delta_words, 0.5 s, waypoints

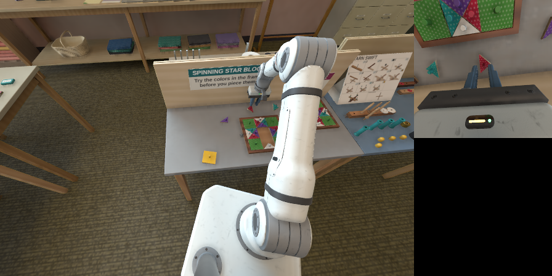R 275 666 660, -1 100 9, -100 0 -5, 22. Base. Camera 736, 0 84 54, 100 0 0

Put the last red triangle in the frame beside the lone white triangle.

R left 4 down 24 away 17 tipaway 0 B500500500
